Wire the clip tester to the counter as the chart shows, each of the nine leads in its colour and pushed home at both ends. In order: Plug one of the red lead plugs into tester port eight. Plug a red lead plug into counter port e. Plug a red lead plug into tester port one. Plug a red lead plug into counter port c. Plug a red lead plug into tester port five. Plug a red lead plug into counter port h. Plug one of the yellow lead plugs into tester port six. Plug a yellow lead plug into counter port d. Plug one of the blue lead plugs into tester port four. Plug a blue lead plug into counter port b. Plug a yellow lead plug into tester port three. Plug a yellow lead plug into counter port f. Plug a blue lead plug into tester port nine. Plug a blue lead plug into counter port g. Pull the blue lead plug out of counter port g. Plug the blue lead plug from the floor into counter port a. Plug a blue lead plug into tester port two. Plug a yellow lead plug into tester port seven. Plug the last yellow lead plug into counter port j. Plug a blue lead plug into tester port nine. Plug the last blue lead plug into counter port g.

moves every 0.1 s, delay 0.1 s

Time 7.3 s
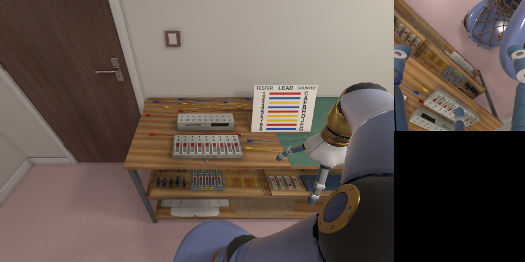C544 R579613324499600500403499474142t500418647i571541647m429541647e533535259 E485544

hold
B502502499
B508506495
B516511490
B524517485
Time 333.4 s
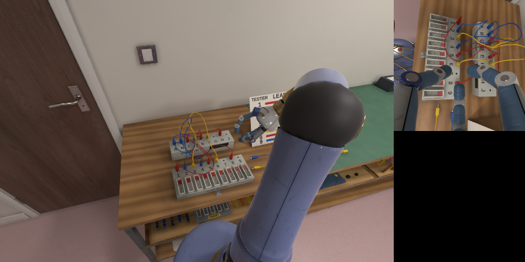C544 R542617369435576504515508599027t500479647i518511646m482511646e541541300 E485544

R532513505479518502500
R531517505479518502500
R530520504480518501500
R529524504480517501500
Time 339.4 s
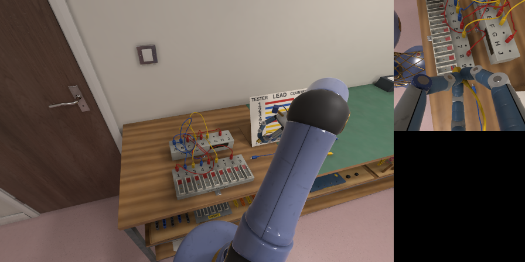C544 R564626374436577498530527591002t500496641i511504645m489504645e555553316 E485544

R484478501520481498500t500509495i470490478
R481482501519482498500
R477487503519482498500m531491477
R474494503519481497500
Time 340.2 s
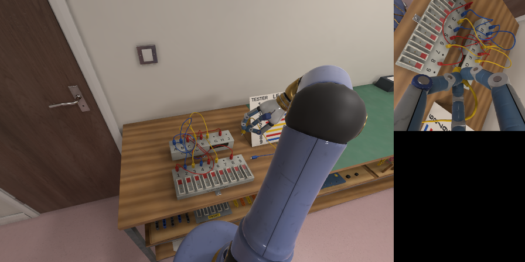C544 R546617377440580509473469591002t500497642i511504645m489504645e545543303 E485544

R484526501519481494500
R487530501518481494500
R488533501518480494500t500507496i469490477m532490476
R489537500518481494500
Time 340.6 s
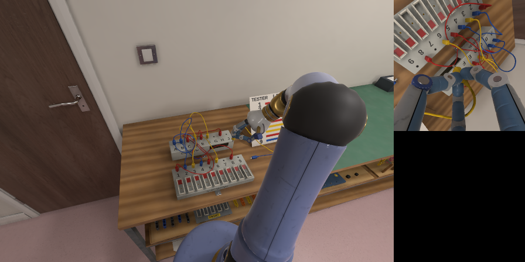C544 R538629378443581515446450568002t500497642i511504645m489504645e544542301 E485544

R490539500517482494500
R492541500513485494500
R494540500509490495500
R496533500505495497500
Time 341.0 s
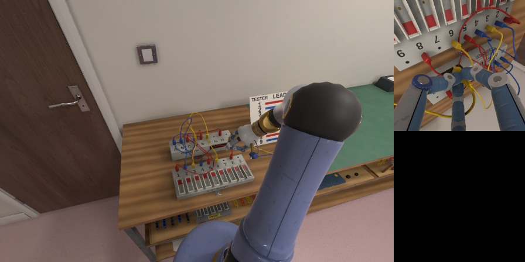C544 R534646378445581520427442537002t500496642i511504645m489504645e546544306 E485544

R498525499502498499500
R499514499
hold
Rt500514491i473487480m527487480
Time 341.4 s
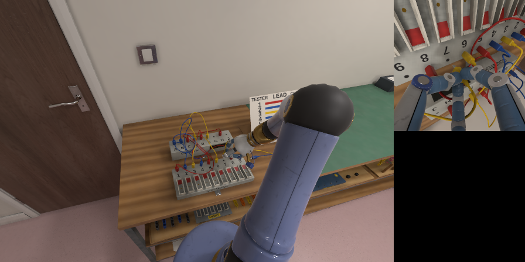C544 R532658378446582521424442531002t500496642i511504645m489504645e549548310 E485544

hold
hold
R500500500
R500501500
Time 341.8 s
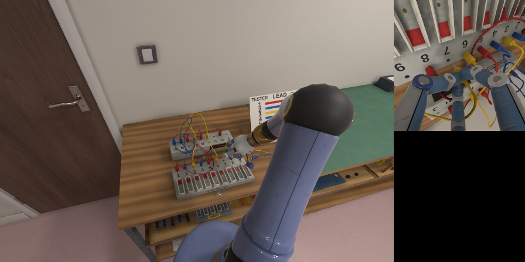C544 R533657378446582521424442531002t500497642i511503645m489503645e549547310 E485544

R501505500
R502509501501500499500
R501509501
R500507500
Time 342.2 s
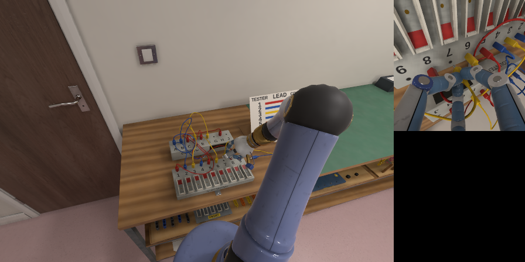C544 R533660378447582521424443530002t500497642i511503645m489503645e550548312 E485544

R499506501
R499505502
R499505501
R499504500
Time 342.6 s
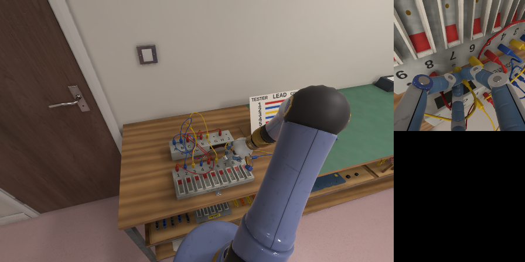C544 R533663379447582522424443530002t500497642i511504645m488503645e551550313 E485544

R499503500
hold
hold
R499505501
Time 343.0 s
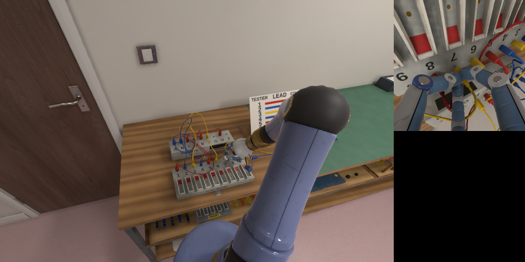C543 R533663379447582522424443530002t500497641i511504645m489504645e551550314 E485544

R499508501
R499509501
R499509501
R498507501
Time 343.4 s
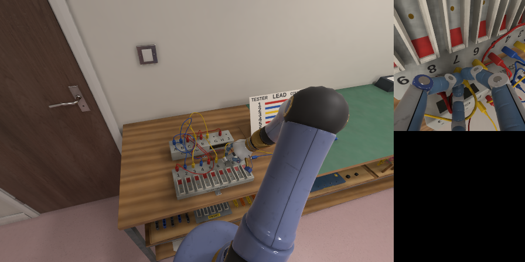C543 R533665379447582522424443530001t500498641i511504645m489504645e552551315 E485544

R498506501
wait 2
R498504501t500509494i475488482m525487482
R498502501t500498500i487494492m513494492
R498502501t500485505i501503500m499503500
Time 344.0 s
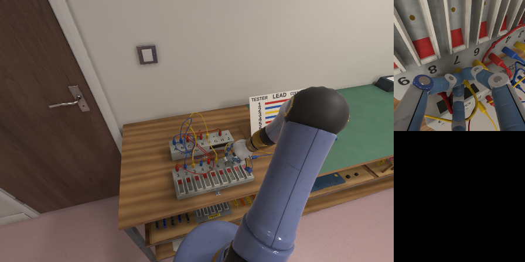C543 R533665379447582522424442530001t500498641i511504645m489505645e552551315 E485544

R498502501t500482506i507506502m493506502
R499501501t500483505i507507502m493507502
R499499501t500492502i506506502m493506502
R500497500i502502501m497502501
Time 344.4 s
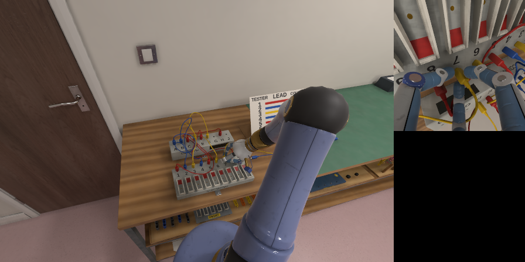C544 R533665379447582522424443530021t500482646i517509646m484509646e552551315 E485544

R502495499m499500500
R504491498m501499500
R506489497
R504493498t500501500
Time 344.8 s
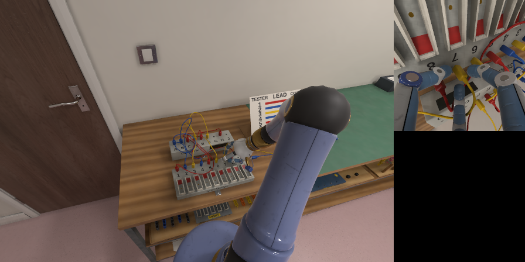C544 R534663378447582522424443530028t500478647i519511647m481511647e551550313 E485544

hold
hold
R507484498
R515467495500500499500
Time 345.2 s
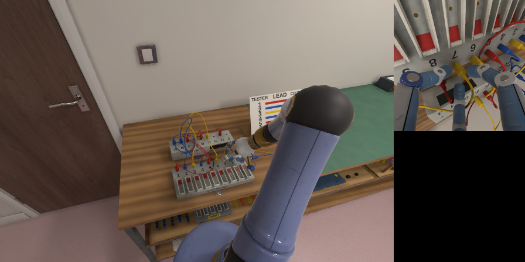C544 R535661378447582522424443530026t500479647i519511647m482511647e551549312 E485544

R519455494500499495500
R519448497500497490500
R518445499500496484500
R516445501501495480500
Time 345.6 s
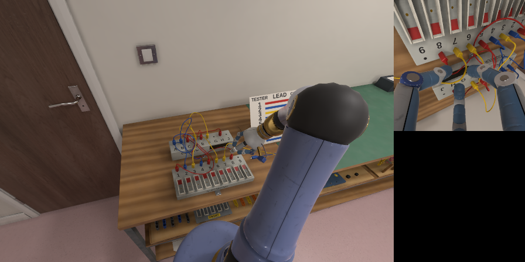C544 R542643376453586521419449529026t500479647i519511647m482510647e545542301 E485544

R518449503501494478500
R522456504500494477500
R529468506499494477500
R534480507498494477500
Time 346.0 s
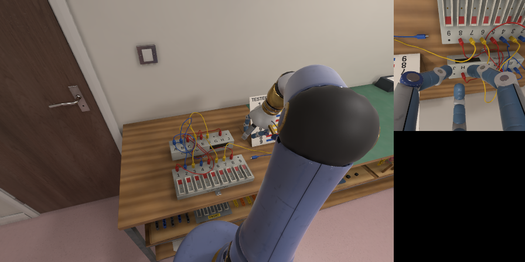C544 R551621376481596520405477521026t500479647i519511647m482510647e536537290 E485544

R538494507498494477500
R540504506498493476500
R540514506497493475500
R540522507496494474500
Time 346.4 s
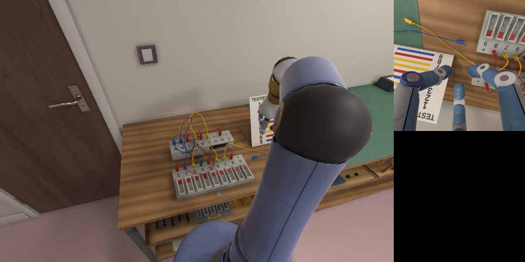C544 R569617379513598517401511512026t500479647i519511647m482510647e536538292 E485544

R538527507495494474500
R537531506495493475500
R537535506495493476500
R536538506495495478500
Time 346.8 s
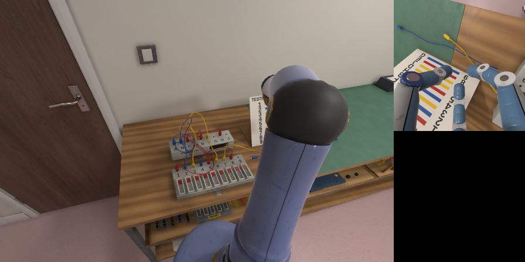C544 R587628381546588512411547501026t500479647i519511647m482510647e536541301 E485544

R534539506495496481500
R531538505496496485500
R525534503498497491500
R517527502499499495500
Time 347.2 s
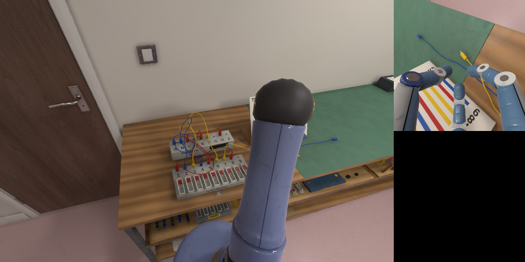C544 R603644383568573509428569492026t500479647i519511647m482510647e536549317 E485544

R509516501
hold
hold
hold
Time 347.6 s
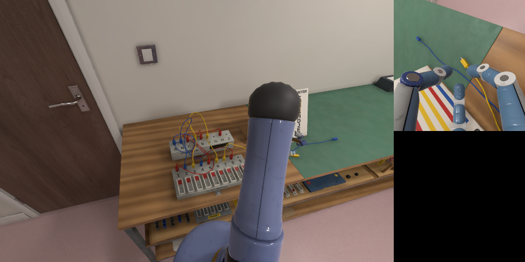C544 R608651384571570509431572491026t500479647i519511647m482510647e537553323 E485544

R509513505
R518525509
R523530511
R523530511501499500500
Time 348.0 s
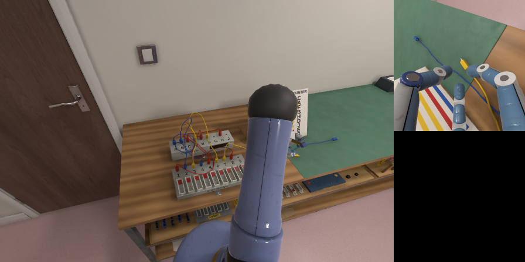C544 R612657386571570509431572491026t500479647i519511647m482510647e539557327 E485544

R520530510
R517529508
R511523505
R506517502
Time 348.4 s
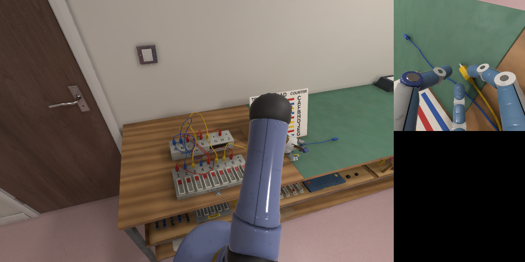C544 R621670390571569510431572490026t500479647i519511647m482510647e544568336 E485544

R502509500
hold
Rm500503500
hold
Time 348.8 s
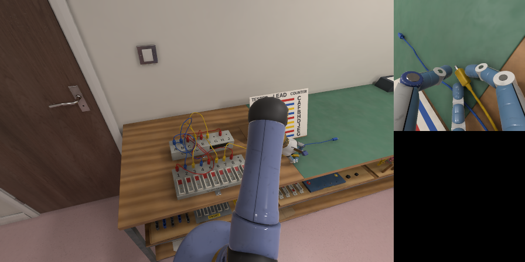C544 R622674391571569510431572491024t500479647i518508646m482508646e544572339 E485544

Rt500504500i498501501m503501501
Rt500506500i496500501m504500501
Rt500506500m504500501
Rt500506500i495499500m505499500
Rt500506500i495499500m505499500
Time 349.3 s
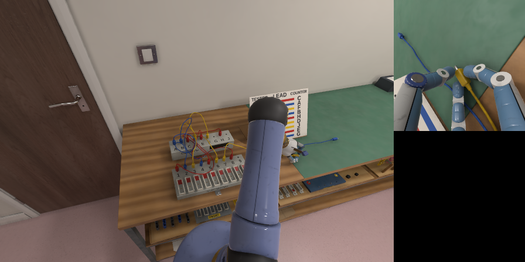C544 R622674391571569510431572491016t500485647i515506647m485506647e544572339 E485544

Ri497500500m503500500
Rt500505497i492498496m508498496
Rt500510493i485493490m516493490
Rt500512492i481491488m519491488
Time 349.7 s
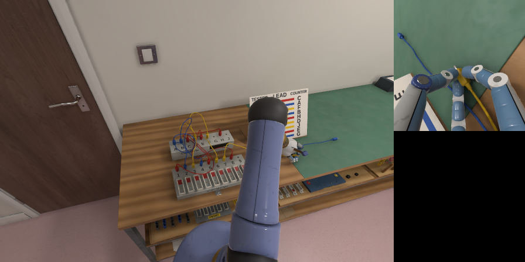C544 R622674391571569510431572490009t500490647i513505647m487505647e544572339 E485544

Rt500512492i478490486m521490486
Rt500515491i473488481m527488481
Rt500516490i472487479m528487479
Ri471488479
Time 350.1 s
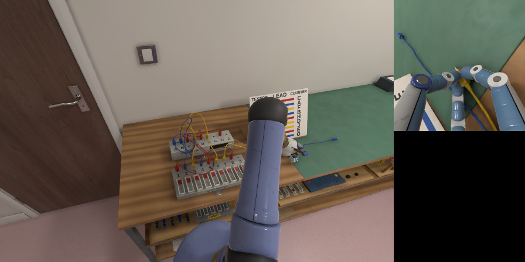C544 R622674391571569510431572491004t500494644i512504645m489504645e544572339 E485544

R500499500i471488478m528488479
R499491500
R498480501500500501500
R493468502502501503500
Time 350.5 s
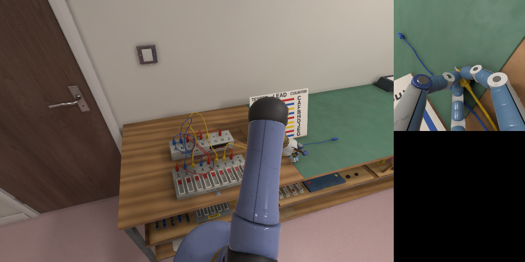C544 R622673391571569510431572491004t500494643i512503645m489503645e544571338 E485544

R486459504504502505500
R476453506507503509500t500514491i470488478m529489478
R469451508509505513500
R465453509511506517500
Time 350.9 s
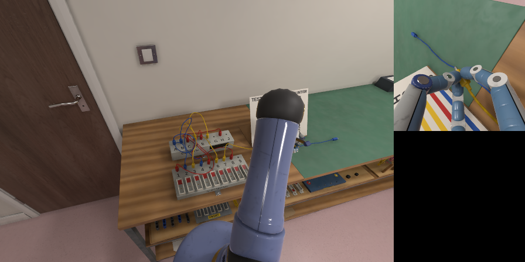C544 R616656392566574513426567497003t500495643i512503645m489504645e545559327 E485544

R464456510512507519500
R465458510512508520500
R465460509511508521500t500513492i470489477m529489478
R465463509511509522500
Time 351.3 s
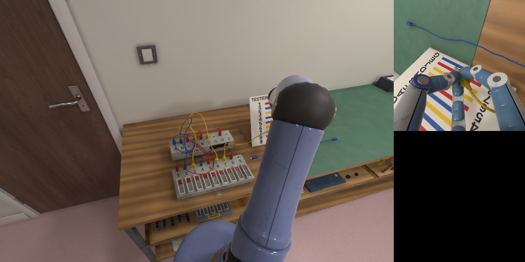C544 R599637397546586522411544515003t500495643i512503645m489504645e546548313 E485544

R464467509510509523500
R462471510509509524500
R460476511509509524500i469490477m530489478
R457483512508509524500
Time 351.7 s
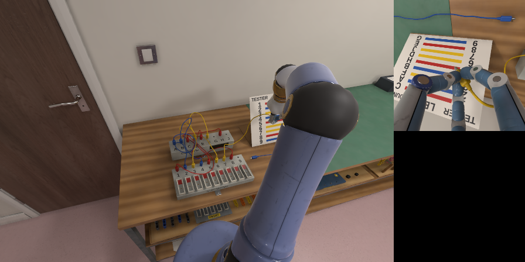C544 R582623401520593531406509532003t500495643i512504645m489504645e546544305 E485544

R455489512507509524500
R454497512506509523500
R453505512505509523500
R455516512504508522500t500512493i468490476m530489477
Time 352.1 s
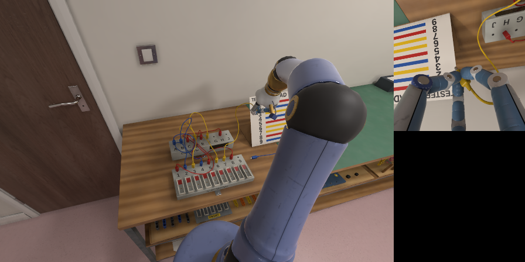C544 R562617406493591541414474544003t500495643i512504645m489504645e546543303 E485544

R460528510504507521500
R470539507503506519500
R478547505502505517500
R485549504502504513500t500511493i469490477m530490477
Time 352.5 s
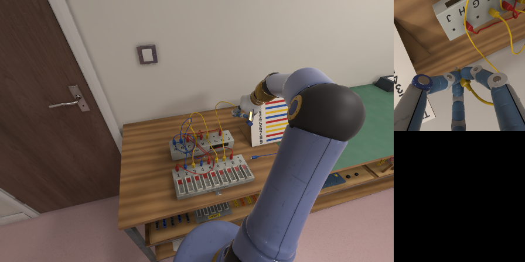C544 R544628411472584547431448550003t500495643i511504645m489504645e549545306 E485544

R490546502501502509500
R494537500501501505500t500510494i469491477
R497529500
R499516499
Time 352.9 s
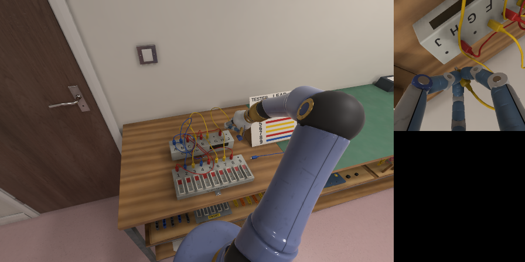C544 R539647412462578550441438552003t500495643i512504645m489504645e559553313 E485544

hold
R500500500
Rt500509495
hold
hold
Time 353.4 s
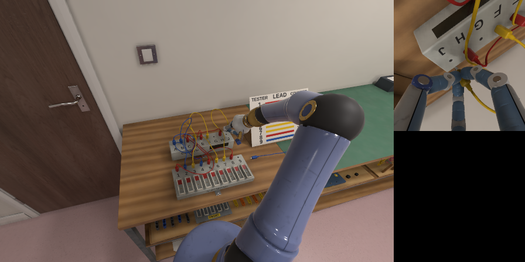C544 R539651412462578550441438552003t500495644i512504645m489504645e561554314 E485544

R501508501497500501500t500508495m530491478
R501515502495500502500
R500513503
R500507503t500508496i468492477
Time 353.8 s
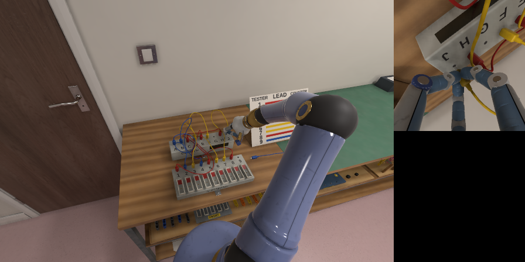C544 R539656413460579547442439554004t500494644i512504645m489504645e561556317 E485544

R500504501i467491476m531490477
R500504500
Ri468491476
Rt500516489i473487480m527487480
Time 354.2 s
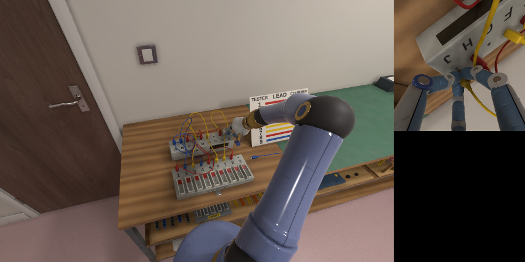C543 R539657413461579547442439554003t500495643i511504645m489504645e562558319 E485544

Rt500515490m526487481
hold
R499502500
R499504500
R499507500t500515490i472487480m527487480
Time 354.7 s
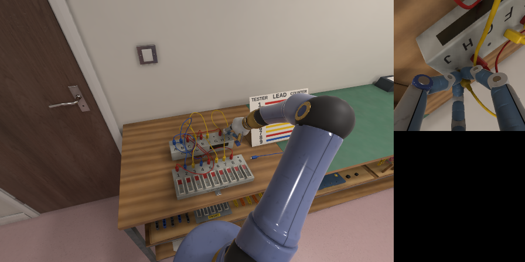C544 R539657413461579547442439554003t500496643i512504645m489504645e562558319 E485544

R499509501
R499510501
hold
hold
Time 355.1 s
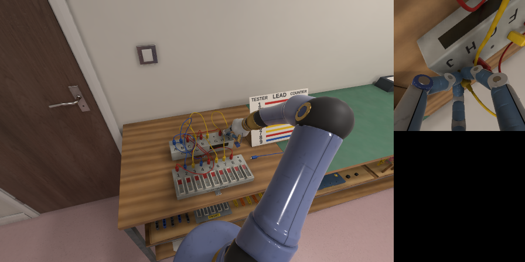C543 R539659414461579547442439554002t500497642i512504646m489505645e563559320 E485544

Ri472486478m528486479
hold
Ri472486479
R499504501t500510493i476488483m523488483
R499502501t500498500i489496494m510496494
R499501501t500485504i503504500m496504500
R499501500t500483504i506506501m493506501
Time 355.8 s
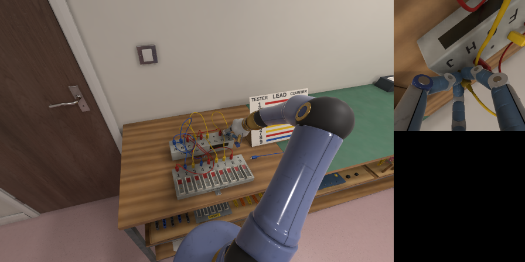C543 R539659413461579547442439554004t500496642i512505646m489505645e563559319 E485544

R499500500t500484504i507507501m493506502
Rt500486504i506506502
R500499499t500487504i505504501m498501501
R501498499t500486504i504504501
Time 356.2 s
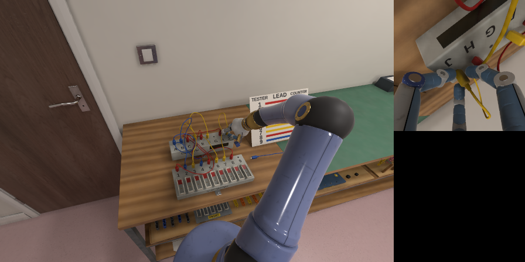C544 R539658413461579547442439554021t500486644i517510646m482511647e562559319 E485544

R502495497t500486505
R504491495m501500500
R503492495t500490504
Rt500495502i500500501
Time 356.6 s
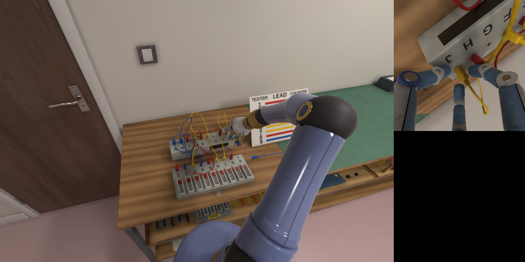C544 R540656412461579547442439555031t500475647i520513647m481511647e562557317 E485544

Rt500499500i498498500
Rt500501500
Rt500503499i498498499
Rt500505499
